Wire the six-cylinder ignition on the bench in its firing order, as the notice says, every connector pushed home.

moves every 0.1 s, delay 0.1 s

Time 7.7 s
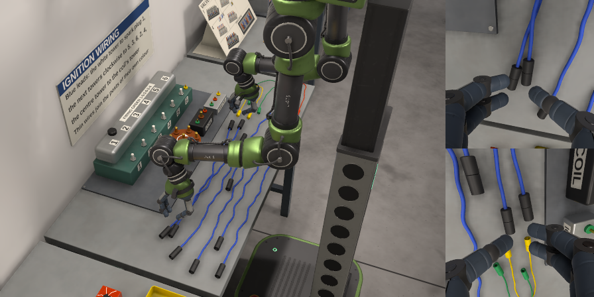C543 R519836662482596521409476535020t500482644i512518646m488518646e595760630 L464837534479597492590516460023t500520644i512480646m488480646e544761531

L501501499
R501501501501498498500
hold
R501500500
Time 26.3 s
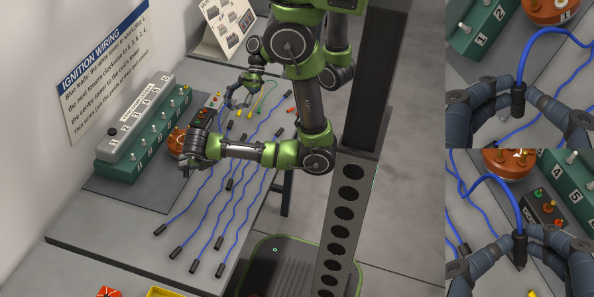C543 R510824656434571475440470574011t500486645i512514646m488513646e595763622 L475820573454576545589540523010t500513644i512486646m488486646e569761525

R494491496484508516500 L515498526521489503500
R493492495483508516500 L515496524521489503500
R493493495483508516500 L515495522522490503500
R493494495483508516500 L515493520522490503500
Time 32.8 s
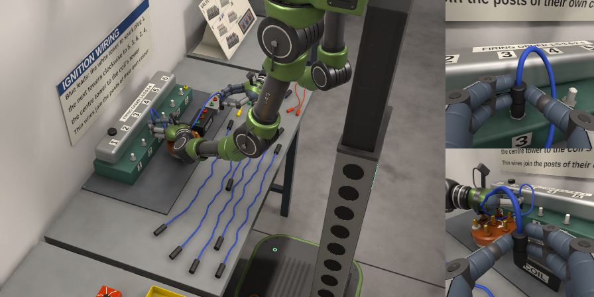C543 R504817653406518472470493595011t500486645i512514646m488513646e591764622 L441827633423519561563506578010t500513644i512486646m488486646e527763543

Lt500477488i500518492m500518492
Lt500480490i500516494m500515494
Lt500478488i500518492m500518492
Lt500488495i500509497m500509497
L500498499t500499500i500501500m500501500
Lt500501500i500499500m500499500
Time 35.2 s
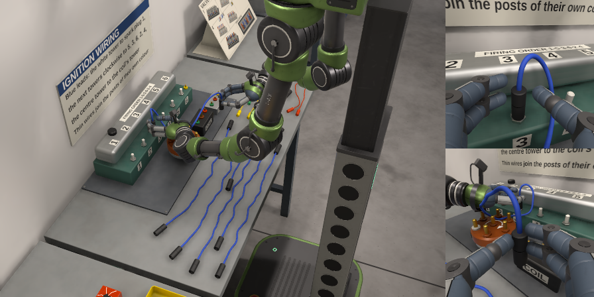C543 R503817653406517472470492595011t500486645i512514646m488513646e591764622 L442824632423519561563506578028t500523645i512478646m488478647e530763541

R467484481503507511500 L520479484
R458478474503510514500 L528482477
R452473468502513516500t500521490i500480491m500481491 L535485471
R454471461500516515500t500524488i500478489m500478490 L540488467
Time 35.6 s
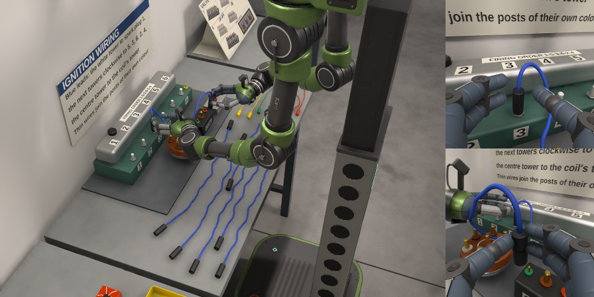C543 R492812647402507480479486597011t500486645i512514646m488513646e595763621 L449818627423519561563506578028t500523645i512478646m488478647e539765534

R459473456497518513500t500527486i500476488m500476488 L542489466
R469480452494520507500 L538493459501502503500
R481492451492520500500t500526486 L529499448502507507500
R495507451492518492500 L522504438504510511500
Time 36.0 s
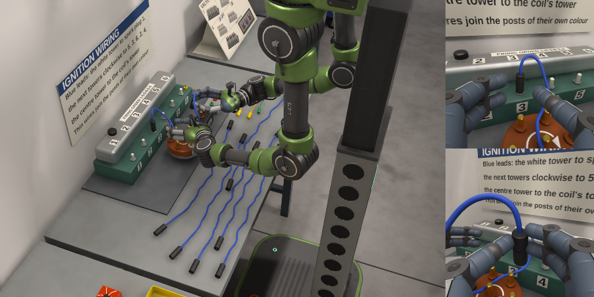C543 R479803634400494500501488599010t500486645i512514646m488513646e604762625 L461815615424518562564506577028t500523645i512478646m488478647e553764524

R508520454493516485500 L519506432507511513500
R512529460495512482500 L521505430511509513500
R509531469497508482500t500524488i500477489m500478489 L523502430515507512500t500501500
R497527481499504486500t500518492i500482492m500482492 L524500434518504511500
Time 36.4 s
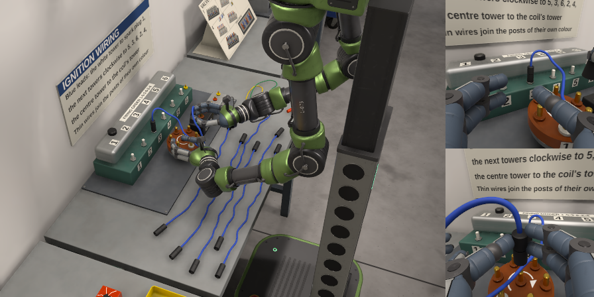C543 R480809620402509517517494598010t500486644i512514646m488513646e612761636 L468817594430503571571510570028t500523645i512478646m488478647e562763526

R481519493m500483492 L523497439520502510500
R467511501500501496500 L519496449519500509500
R459507506 L514495461516500507500
R457506507 L510497475511500504500t500499500
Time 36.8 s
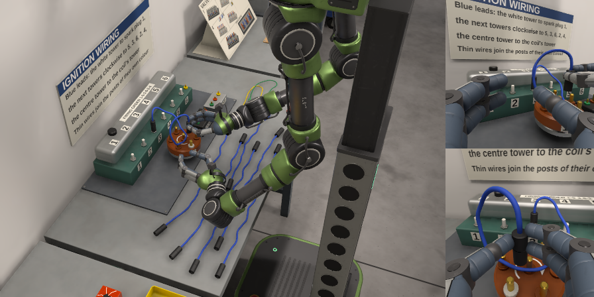C543 R474815618404518520519493598011t500486645i512514646m488513646e606762638 L475816575433481572572503569029t500524646i512478646m488478647e559763533

R458506508 L505497486
R464506507 L503499494503500501500
R475507506
R486506503
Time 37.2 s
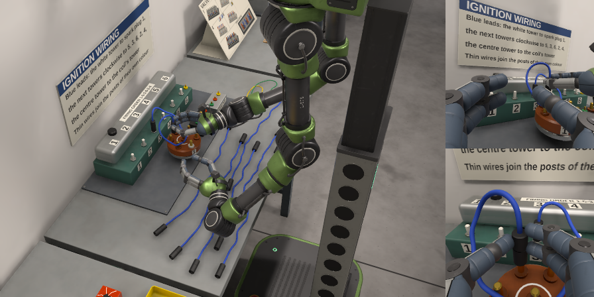C543 R460818620404518520519493598011t500486645i512514646m488513646e594764635 L477815570433474570572500569028t500523645i512478646m488478647e555764534

hold
R498502500
hold
R501500500
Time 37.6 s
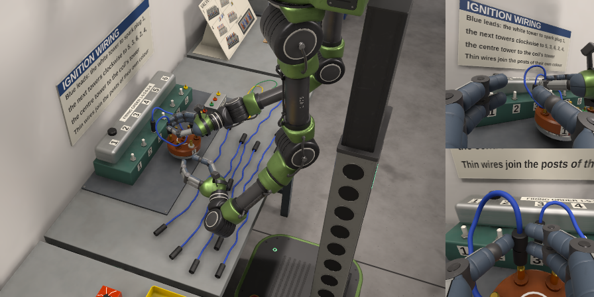C543 R458819621404518520519493598011t500486645i512514646m488513646e589765634 L477815570433474570572500569028t500523645i512478646m488478647e555764534

hold
R501500500
R502503500500500499500
R502507500500500498500
R502509500
R501509500
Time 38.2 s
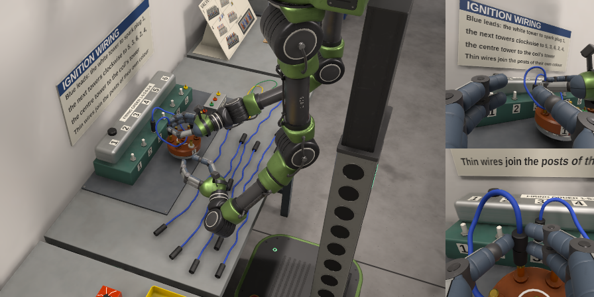C543 R458821621404520520519492598011t500486645i512514646m488513646e589765634 L477815570433474570572500569028t500523645i512478646m488478647e555764534

R501507500
R501506500
R501507500
R501508500
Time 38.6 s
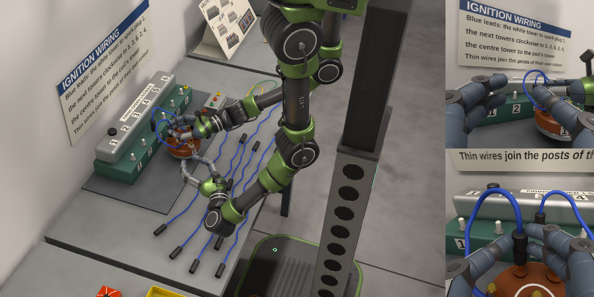C543 R458823621404520520519492598011t500486645i512514646m488513646e588765634 L477815570433474570572500569028t500523645i512478646m488478647e555764534

R501510500
R502512500t500521490i500480491m500480491
R502515500t500524488i500478489m500478489
R501514500t500526486i500476488m500476488
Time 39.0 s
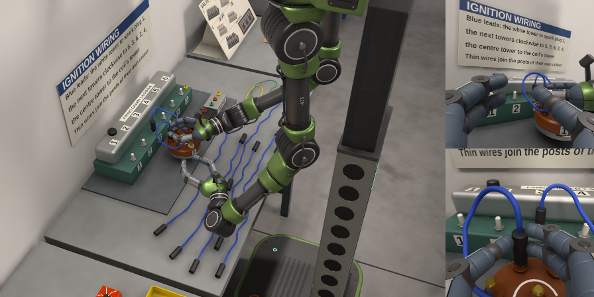C543 R458826621404519520519492598011t500486645i512514646m488513646e586765634 L477815570433474570572500569028t500523645i512478646m488478647e555764534

R502515500
R502516501t500528484i500477490m500477489
R501513501
hold
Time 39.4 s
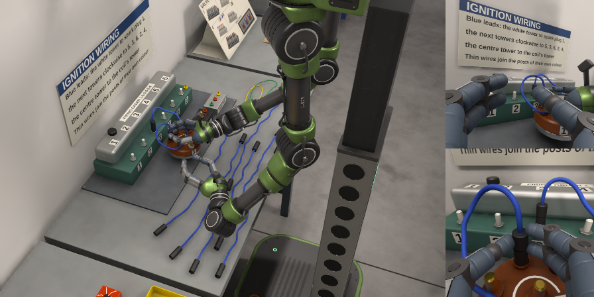C543 R458828621404518520519492598010t500487644i512515646m488513646e584765634 L477815570433474570572500569028t500523645i512478646m488478647e555764534

R502507501499500498500
R502504501
R501500501
R501498501
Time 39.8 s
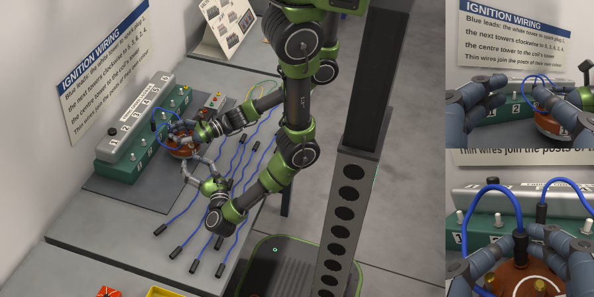C543 R458828621404519520519493598010t500487644i512515646m488513646e584765634 L477815570433474570572500569028t500523645i512478646m488478647e555764534

R501497500
hold
R501498500
Rt500523488i500481492m500480491
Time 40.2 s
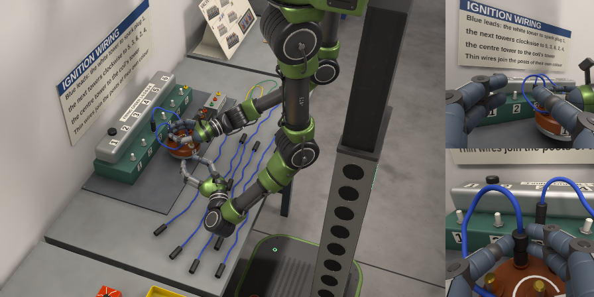C543 R458827621404520520519493598010t500487644i512514646m488513646e585765634 L476815570433474570572500569028t500523645i512478646m488478647e555764534

Rt500522488i500482492m500481491
Rt500525486i500480491m500479490
Rt500513494i500489496m500489496 L500500500499500500500
Rt500501500i500500501m500499500 L498500500496501501500
Rt500499500i500501500m500501500 L495501499492503501500
Rt500498500i500503500m500503500 L491503497486506502500
Rt500497499i500504499m500504499 L488505494482507502500
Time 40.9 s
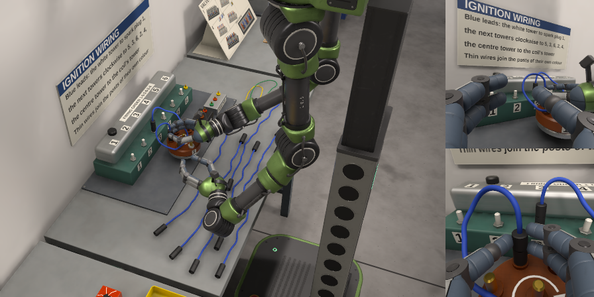C543 R458827621404520520519493598014t500484645i512516647m488515647e585765634 L476815570434476571573503568028t500523645i512478646m488478647e555764534

Rt500495500i500505500m500507500 L486507491479508502500
Rt500494501 L485508488478508501500
Rt500496501 L485508486477508501500
R503497500i500502500m500501500 L486508485476507501500
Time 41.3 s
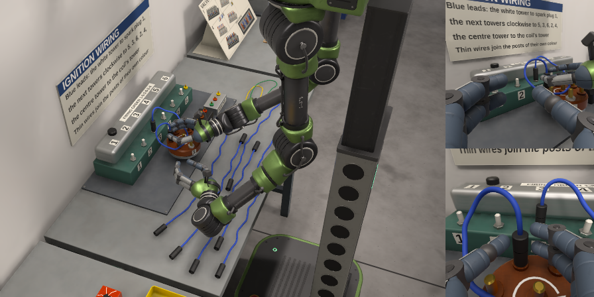C543 R458827621404520520518493598024t500480645i512520646m488521646e585765634 L472817568441491580578518559028t500523645i512478646m488478647e553764534

R505491499 L487508484476507501500
R508485498t500499500 L487507483476507500500
R510481498 L488507483476508500500
R516480497 L489506483476508500500
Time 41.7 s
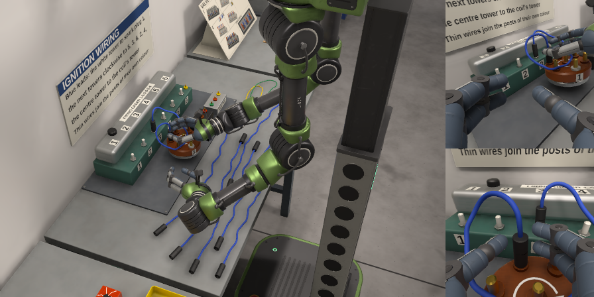C543 R459825621404520519518493598027t500478645i512522646m488522646e587765634 L467821563448513585583533546028t500523645i512478646m488478647e551764534

R523480496 L489506484477508500500
R533482494 L489505484477508500500
R543485492 L490504484477509501500
R549487491 L490503485476509501500
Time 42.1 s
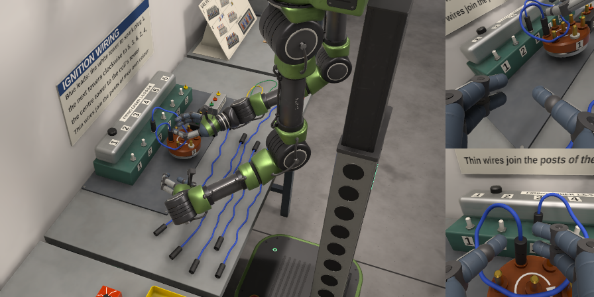C543 R465819619404521520519493598028t500477645i512522646m488522646e597764635 L463824558456535583586542528028t500523645i512478646m488478647e549765533

R552489491 L491502486476509501500
R549494496503498499500 L491502486477509501500
R543504504508494497500 L491502485477509501500
R535513511513491494500 L491502485477508501500
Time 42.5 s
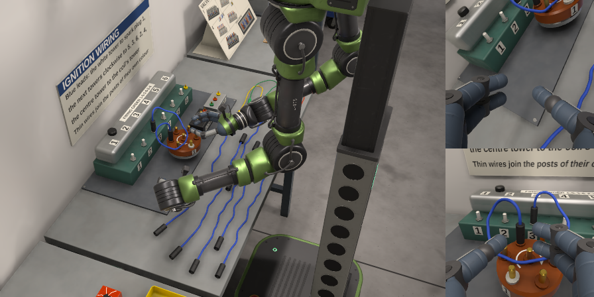C543 R481816616404521519518492598028t500477645i512522646m488522646e611761640 L460825553463555575587548507028t500523645i512478646m488478647e546765532

R528520515515489491500 L491502485476508502500
R523523517515488488500 L491503485476508501500
R521523518515488485500 L491504485476508501500
R518520519515488484500 L492505485477507501500
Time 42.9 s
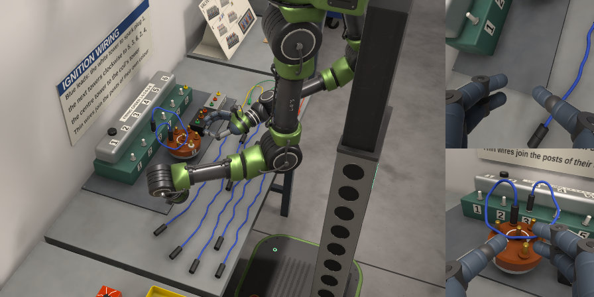C543 R491820620404526512506477597028t500477645i512522646m488522646e619758636 L457827548469573561586548486028t500523645i512478646m488478647e543765531

R516516520515488483500 L493507485477507500500
R514512522515488483500 L494509485476507499500
R513508523514489483500 L495511486476507499500
R512505525514489483500 L496513487476507498500
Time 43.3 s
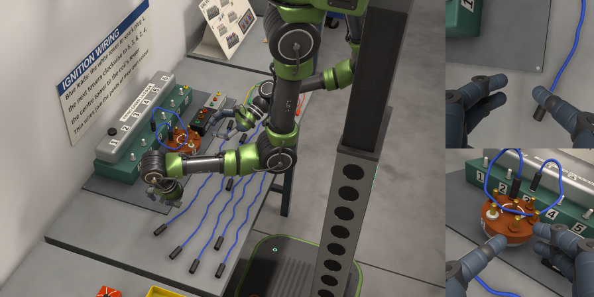C543 R496826626409541504487462592028t500477645i512522646m488522646e620757628 L455829542473586543585542467028t500523645i512478646m488478647e540765531

R511502526513488483500 L497515488476508497500
R511500527513488483500 L498517489476508496500
R511498527513488483500 L499517491477508496500
R511497527513488482500 L500517492477508496500
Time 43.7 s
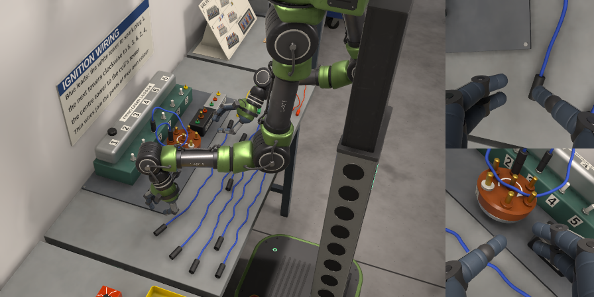C543 R500828634418557500468453582028t500477645i512522646m488522646e617758622 L454834538479596521582529451028t500523645i512478646m488478647e536765531

R511497526512489482500 L500516493478508497500
R510497526512489482500 L500514494481507497500
R510498525512489482500 L500510495485506498500
R509500524513489482500 L500506497490504499500
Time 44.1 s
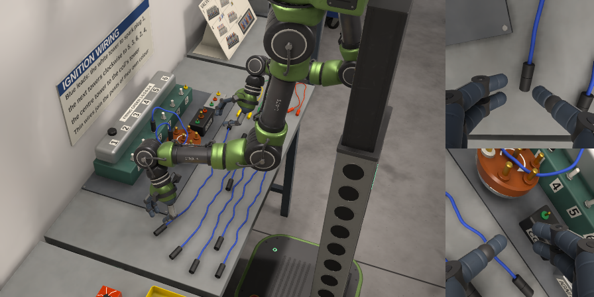C543 R503828642430572499448451570028t500477645i512522646m488522646e610760622 L453840535484599498578512438028t500523645i512478646m488478647e532764533

R508502523513489482500
R507505522513490482500
R506507520513490482500
R505511519513490482500
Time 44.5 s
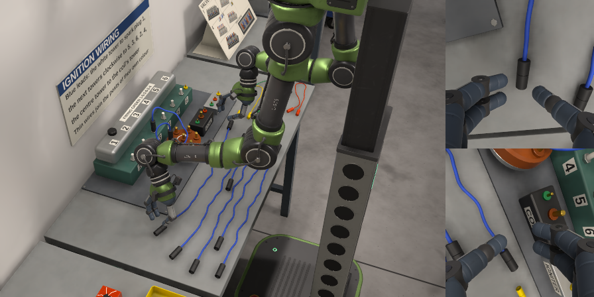C543 R506829650446584502431454556028t500477645i512522646m488522646e603762625 L453842534485598490576505435028t500523645i512478646m488478647e530764534

R505514517513489482500
R504517515513489483500
R504518513513489483500
R504519512512489483500
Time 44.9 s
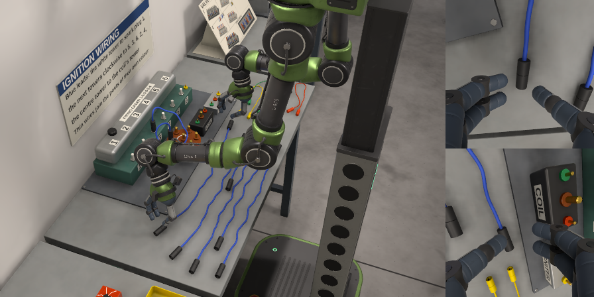C543 R508833656463592509417462541028t500477645i512522646m488522646e595764630 L453842534485598490576505435028t500523645i512478646m488478647e530764534

R505519510511489483500
R505517509510490486500
R504513506508492489500
R503509504505494493500
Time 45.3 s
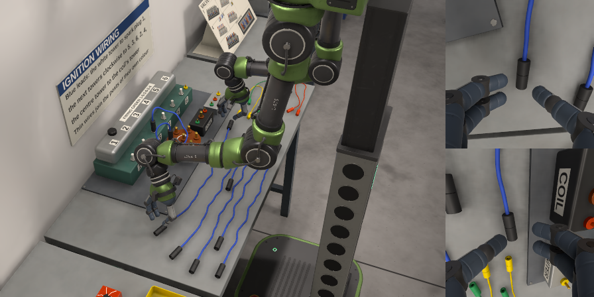C543 R509839660478596518407474526028t500477645i512522646m488522646e587765633 L453842534485598490576505435028t500523645i512478646m488478647e530764534

R503505502503497496500
R502502501
hold
hold
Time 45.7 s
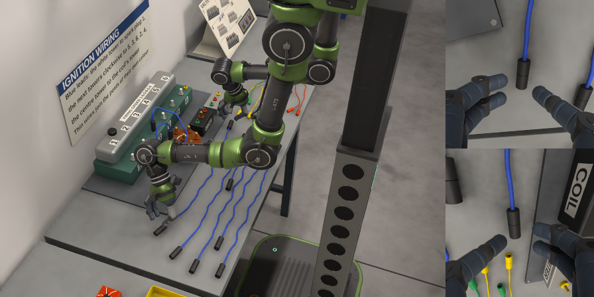C543 R510842661484596521404479520028t500477645i512522646m488522646e585765633 L453842534485598490576505435028t500523645i512478646m488478647e530764534

R500503498499500498500 L504507502
R499507497499501496500 L506514504499500500500
R497513495498501493500 L507522505
R496517494498502490500 L506525505
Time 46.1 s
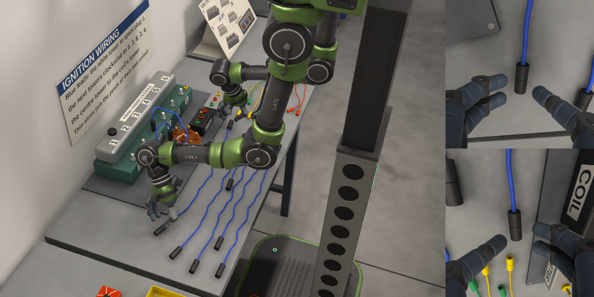C543 R510843661486597521404482520028t500477645i512522646m488522646e583765634 L454844535485598490576505435028t500523645i512478646m488478647e530764534

R496519495498502490500 L504524503
R498519497498502492500 L502520501
R500518499498501494500
R501515500499501496500 L501506499
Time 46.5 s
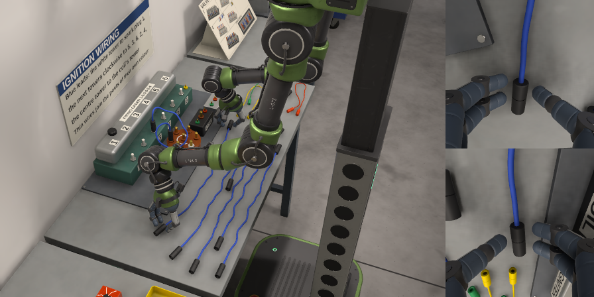C543 R509850659497598519403492523028t500477645i512522646m488522646e574764636 L455852536485598489576505435028t500523645i512478646m488478647e528764534

R501510500
R501505500 Lt500501500
hold
hold
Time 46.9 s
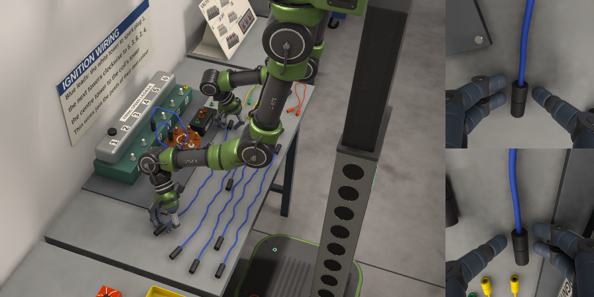C543 R509853659500598518403495523028t500477645i512522646m488522646e570764636 L455853536485598489576505435027t500522645i512478646m488478647e528763535

Rt500500501 L501501500
Lt500502501
Rt500504500i500496500m500495500 Lt500497501i500504501m500505500
Rt500505500
Ri500496500m500495500 Lt500496500i500505500m500505500
Rt500504500i500496500m500495500 Lt500495500i500506500m500505500
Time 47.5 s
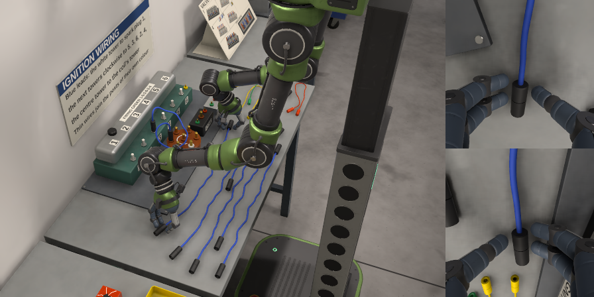C543 R509853659500598518403496523023t500479645i512520646m488519647e570764636 L455852536485598489576505435024t500521646i512480647m488481647e527763535

Rt500504500i500496500m500495500 Lt500495500i500506500m500505500
Rt500504500i500496500m500495500 Lt500495500i500506500m500505500
Rt500499500i500496500m500499500 Lt500501500i500506500m500501500
Ri500496500m500500499 Lt500501500i500503500
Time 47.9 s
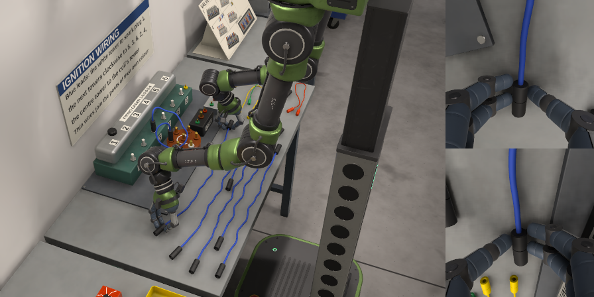C543 R509852659500598518403495523015t500483645i512516646m488515647e570764636 L455852536485598490576505435015t500517646i512484647m488485647e528763535

Rt500505498i500497499m500495498 Lt500488495i500509496m500510496
Rt500517493i500489496m500486495 Lt500475488i500517492m500519492
Rt500528486i500481492m500478491 Lt500468482i500523489m500525488
Rt500529484i500478490m500476489 Lt500471483i500523489
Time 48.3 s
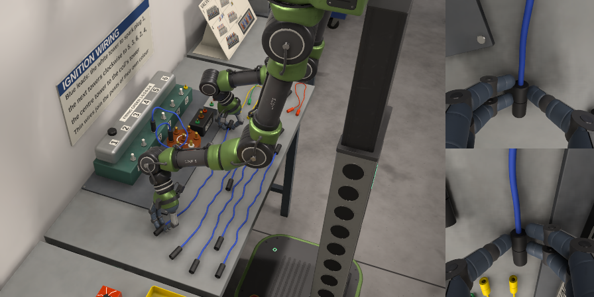C543 R509853659499598518403495523013t500484645i512515646m488513646e570764636 L455853536484598490576505435011t500515645i512486646m488487647e528763535

Rt500527485m500476488 Lt500472484
Rm500475488 Lt500473485m500525488
R502497499500500501500i500477489 L503497499
R502491498501499503500 L503489500
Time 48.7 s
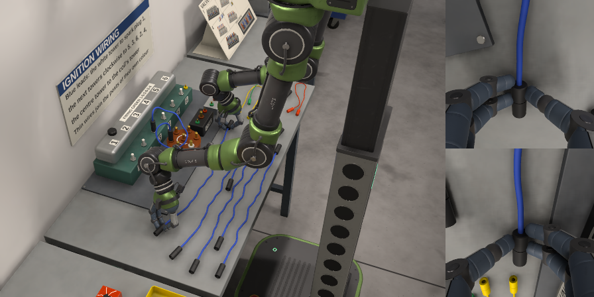C543 R509853659499598518403495523010t500487644i512515646m488513646e570764636 L455853536484598490576505435010t500513644i512486646m488487646e528763535

R501482498501500507500t500523488i500479491m500477489 L504479503502499501500t500475487i500522490m500523489
R501475499499501511500t500518492i500484493m500481492 L505470508505497503500t500481491i500517493m500519492
R502472502496504514500m500482492 L507465514509494505500m500518492
R502473506492507515500t500518492 L509464519513491508500
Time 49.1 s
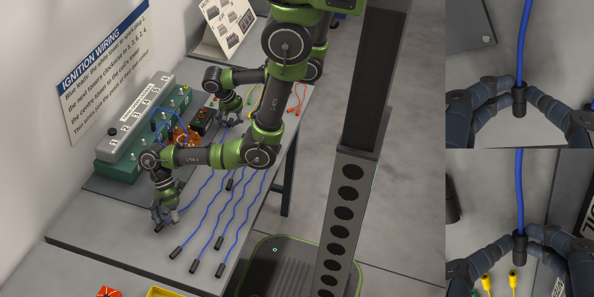C543 R509848659493598519403489523010t500486644i512515646m488513647e576764635 L456848537484598491576507436010t500514644i512486646m488487647e531764534

R501475509490509516500 L510464522516489509500
R501476510488511516500 L512465524518489509500t500480490i500518492m500520491
R501476511487511517500 L513466527519488509500
R502476511487511517500 L515468528520488508500t500477489i500521491m500522490
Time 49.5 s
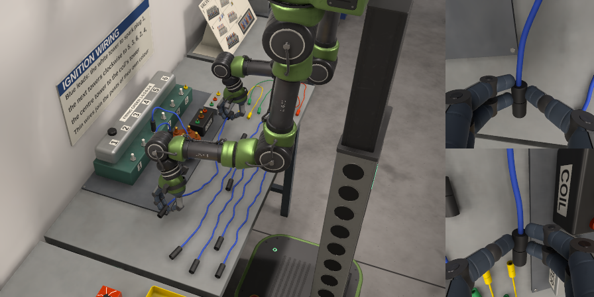C543 R509840661478597510409476534011t500486644i512514646m488513646e585765633 L458836544475597504581523447010t500514644i512486646m488487647e541765531

R502477511487511517500 L517470531521488507500t500474486i500523489m500524488
R503477511487511517500 L518473533521489506500t500473485i500524488m500525487
R503478511487512517500 L519478535521489504500
R504480512487512517500 L520483537521488503500t500475487i500522489m500523488
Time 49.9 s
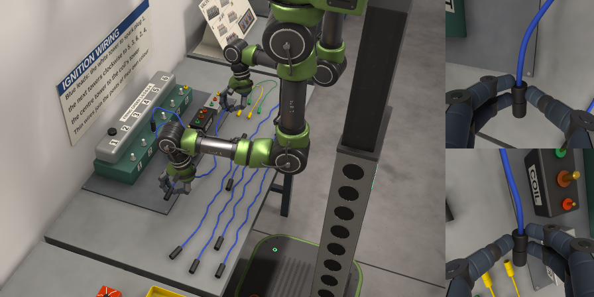C543 R508833664461592500420466549011t500486644i512514646m488513646e590764630 L463826554465591521585540465010t500514644i512486646m488487646e551764529

R504482512487512516500 L520488540522488502500t500478489i500520491m500521490
R505484513487511516500 L521492542522487501500t500480491i500518492m500519491
R505485513487511517500 L523495543521487500500
R506487514487511517500 L524497543521487499500t500477489i500520491m500522490
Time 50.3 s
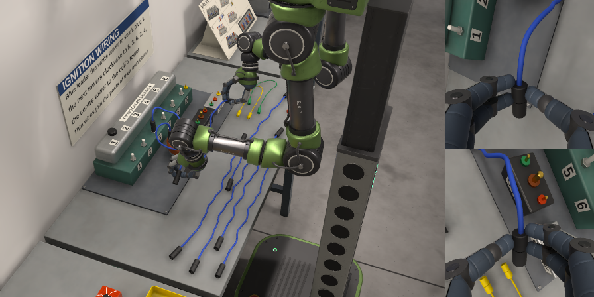C543 R509826668444583493434461564011t500486644i512514646m488513646e592764626 L469822567459583537587548487010t500514644i512486646m488487646e560763526

R506489514488512517500 L525499544521487499500t500474486i500523489m500524488
R506490515488512517500 L525500544521487499500t500473485i500524488m500525487
R507492515488512517500 L525499545521486499500
R507493515487512517500 L525498545521486499500
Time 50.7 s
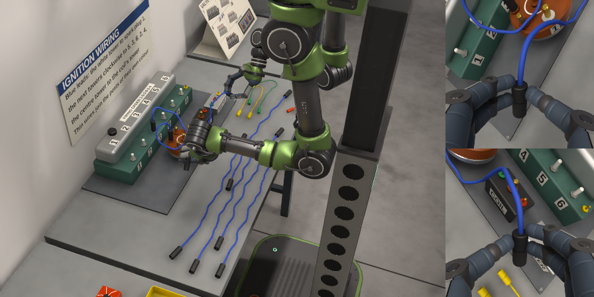C543 R510822673429569490451460577011t500486644i512514646m488513646e592764623 L476821582453574548587548511010t500514644i512487646m488487646e567761522

R507494515487512517500 L524497544521487499500
R507495515487512516500 L524495543521487499500
R508496515488512516500 L522493543521487500500
R508496515488512517500 L521492543521487500500
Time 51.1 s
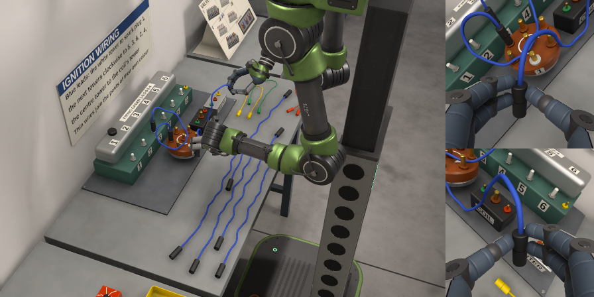C543 R512820678416553492469465588011t500486644i512514646m488513646e589764622 L483820596446563555584542535010t500514644i512487646m488487646e570759514

R508496515488512517500 L520491543522488500500
R508497515488512517500 L519490542522488500500
R508497514488512516500 L520491541521488499500
R509498514488512516500 L520491540520488499500
